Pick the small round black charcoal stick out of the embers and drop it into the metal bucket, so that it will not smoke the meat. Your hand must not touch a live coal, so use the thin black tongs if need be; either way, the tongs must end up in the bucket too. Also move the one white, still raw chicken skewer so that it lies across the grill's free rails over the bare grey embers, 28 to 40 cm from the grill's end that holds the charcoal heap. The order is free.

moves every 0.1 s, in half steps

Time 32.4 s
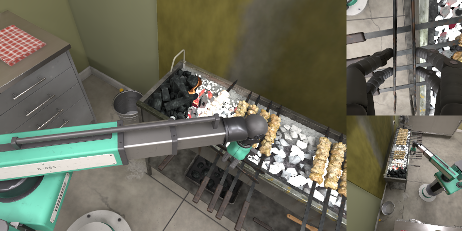C553 R558706356493599512563495578032t519477646i518524646m482527646r482474645e537645346

R472486541531510518500r500501500
R470482541531510520500i500498499
R469478539531510520500
R471472539529508520500
R472468541529508520500
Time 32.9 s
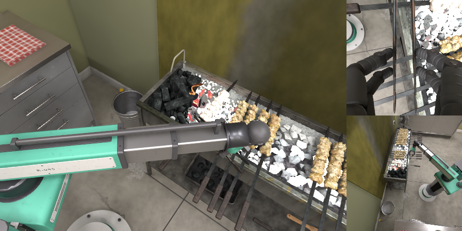C553 R549700368478589540571486569032t519477646i518525646m482527646r482473646e538645341

R472464541529508520500
R470460541530508522500
R470456541530508522500
R470452541530508522500
R470448541528508524500
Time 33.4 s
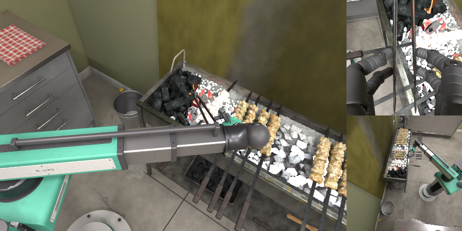C553 R540688380466569564579484559032t519477646i518525646m482527646r482473646e537645338

R472446541528506524500
R472442541528506524500
R470440541528506524500
R470436541528506524500
R470434541528504524500
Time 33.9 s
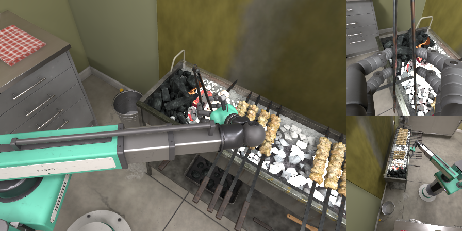C553 R532671392457541580586490551032t519477646i518525646m482527646r482473646e534645340

R470432543528504524500
R468430543528504526500
R470430543528502526500
R473434538526502523500
R477442534523500519500
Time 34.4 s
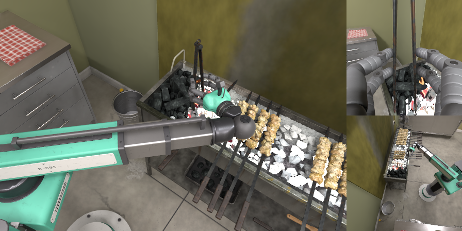C553 R524652404453510588588497547032t519477646i518525646m482527646r482473646e528646345

R480452527516500516500
R487466520512500512500
R493480509
R498492502502500502500
hold
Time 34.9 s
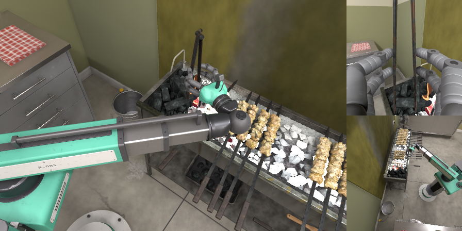C553 R521646407453501588588501547032t519477646i518525646m482527646r482473646e526645349

hold
hold
R500508500e498508500
R498518500e498520500
R500532500e498532500
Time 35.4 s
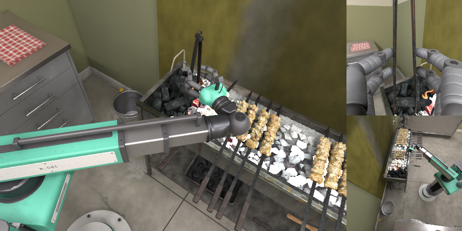C553 R521648407453500588588500547032t519477646i518525646m482527646r482473646e526647349

R500542500e498540498
R500552500e498544498
R500556500e498544500
R500552500e498544500
R500550500e498542498
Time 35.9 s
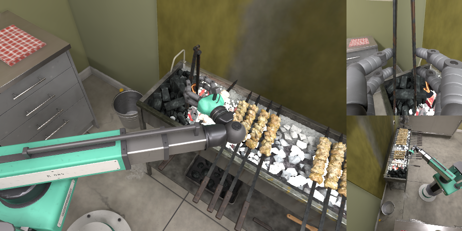C553 R521662407453502588588500547032t519477646i518525646m482527646r482473646e526659349

R500550500e498544498
R500548500e498542498
R500548500e498542498
R500548500e498544498
R500548500e498544498
